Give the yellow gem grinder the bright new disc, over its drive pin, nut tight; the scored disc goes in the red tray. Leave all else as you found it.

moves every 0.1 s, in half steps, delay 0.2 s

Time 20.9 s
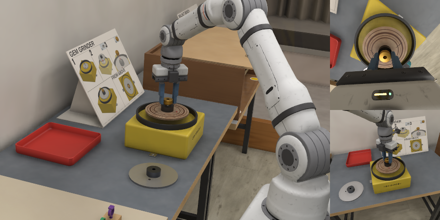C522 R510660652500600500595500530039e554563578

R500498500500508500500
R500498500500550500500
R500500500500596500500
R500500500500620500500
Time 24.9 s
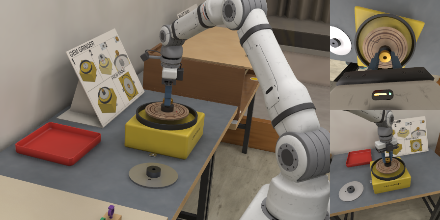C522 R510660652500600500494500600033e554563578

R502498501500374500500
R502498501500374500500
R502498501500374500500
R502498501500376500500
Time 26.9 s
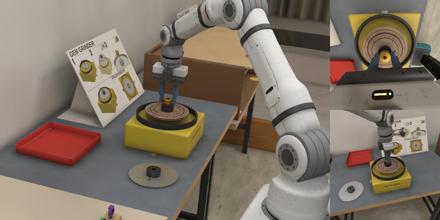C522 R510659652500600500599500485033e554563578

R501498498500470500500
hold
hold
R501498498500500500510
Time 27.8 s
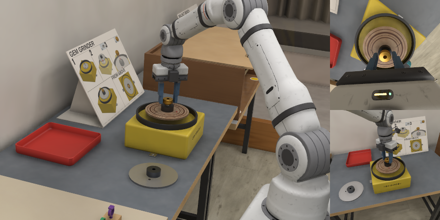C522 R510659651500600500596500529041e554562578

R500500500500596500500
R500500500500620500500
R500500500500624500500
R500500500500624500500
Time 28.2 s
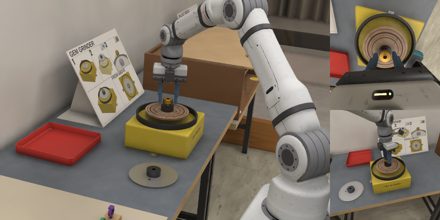C522 R510659652500600500599500485041e554562578

R500498500500626500500
R500500500498626499500
R500500500498624499500
R502500501500624500500
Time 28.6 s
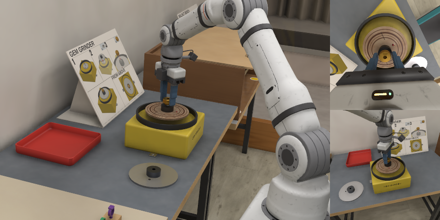C522 R510659652500600500549500413041e554562578

R502498501500626500500
R500498500500626500500
R500500500500624500500
R500500500500624500500
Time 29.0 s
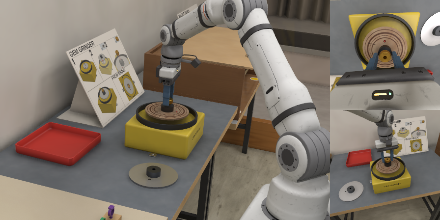C522 R510659652500600500452500412041e554563578

R501498498500624500500
R500500500500626500500
R500500500500626500500
R500500500500624500500
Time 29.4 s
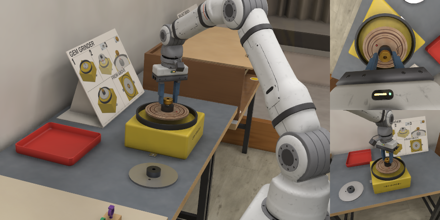C522 R510659652500600500404500471041e554562578

R500498500500624500500
R500500500500624500500
R500500500500626500500
R500500500500626500500
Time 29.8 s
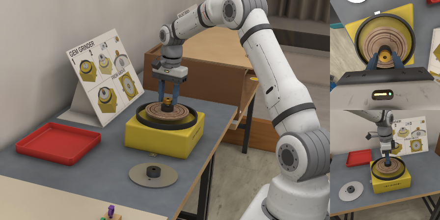C522 R510659652500600500418500557041e554563578

R500498500500624500500
R501500498500624500500
R501500498500626500500
R500500500500626500500
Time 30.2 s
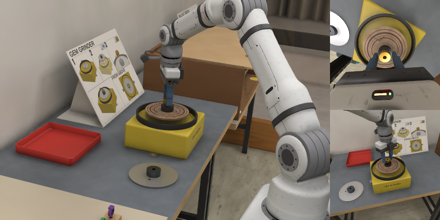C522 R510659652500600500505500600041e553563578

R500498500500616500460
R502500501500574500500
R502500501502530501500
R500500500
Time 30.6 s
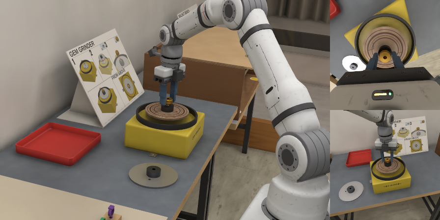C522 R510659652500600499570500571037e554563578

R500500500500492500500
R500500500500448500500
R500498500500404500500
R500498500500380500500
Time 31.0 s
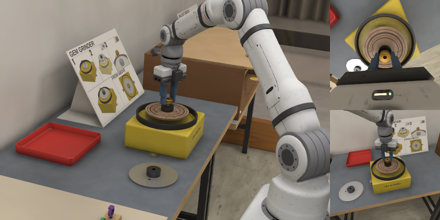C522 R510659652500600500571500571033e554563578

R500498500500376500500
R500498500500374500500
R500498500500374500500
R500498500500376500500
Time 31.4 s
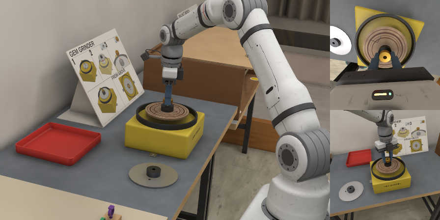C522 R510659652500600500482500598033e554563578

R500498500500376500500
R500496500500374500500
R500496500500374500500
R500496500500376500500
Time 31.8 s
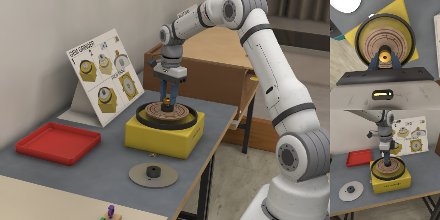C522 R510659652500600500418500557033e554563578

R500496500500376500500
R500496500500374500500
R500496500499374502500
R500496500499376502500
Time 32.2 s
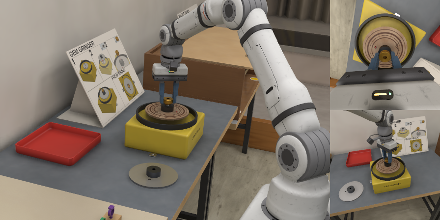C522 R510659652500600500404500471033e554563578

R500496500500376500500
R500496500500374500500
R500496500500374500500
R500494500500374500500
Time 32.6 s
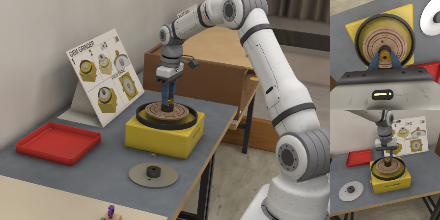C522 R510659652500600500474500404033e554562578

R500494500500376500500
R500494500500376500500
R500494500500374500500
R500494500500374500500
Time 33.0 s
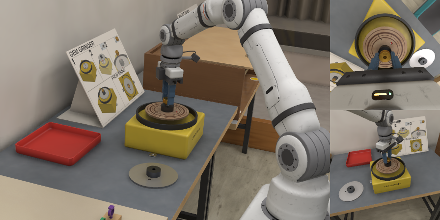C522 R510659652500600500559500419033e554562578

R500494500500376500500
R500494500500376500500
R501498498500382500500
R501500498500424500500
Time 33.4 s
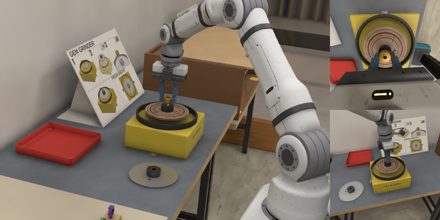C522 R510658652500600500599500485033e554562578

hold
R502500501500496500500
hold
hold
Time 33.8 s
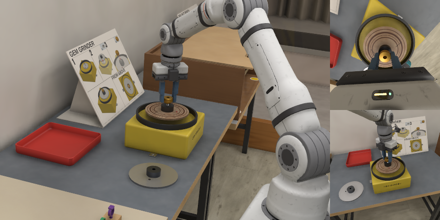C522 R510658652500600500596500529033e554562578

R500476500
R503452503
R517446520500504500500
R533458542498510499500
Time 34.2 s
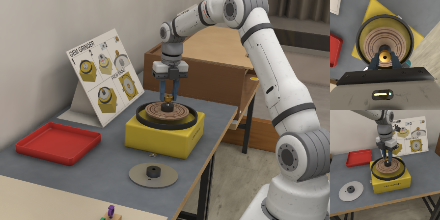C522 R510655652500600500596500529033e554562578

R552478569498516499500
R562492582500520500500
R569500589500520500500
R568502591500520500500
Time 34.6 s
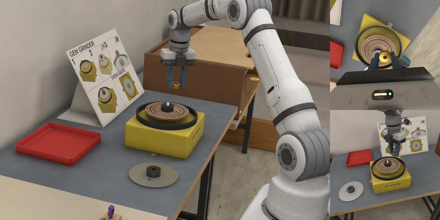C522 R518648662500600500598500521033e557563581

R568510591502522501500
R567518588502522501500
R563536581501518498500
R554554569501516498500
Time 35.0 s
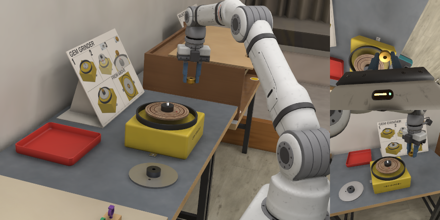C522 R532650681500600500600500506033e562574593

R538576552502512501500
R525586533502508501500
R514596517
R504598508
